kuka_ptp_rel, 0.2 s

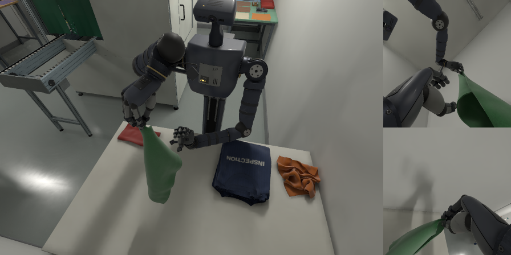R joints 108 1 -60 55 35 -106 57, 676 -58 1381, 21 -11 -97, 89 -39 24, 0, tips 14 39 125, 22 51 126, 4 52 126, -12 47 121, -28 49 109. L joints 24 6 -57 84 -133 -70 106, 538 -19 1130, 90 13 42, 38 23 -89, 49, tips 15 -15 124, 21 -79 125, 4 -79 125, -12 -79 121, -28 -82 109. Torso joints 759. Base. Camera 960 198 1767, -62 -23 -75, -33 94 -1

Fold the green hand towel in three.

R: PTP_REL {A1 1.19, A2 -1.86, A3 2.23, A4 -7.14, A5 2.92, A6 -0.03, A7 -3.56}
L: GRIP(49.1)
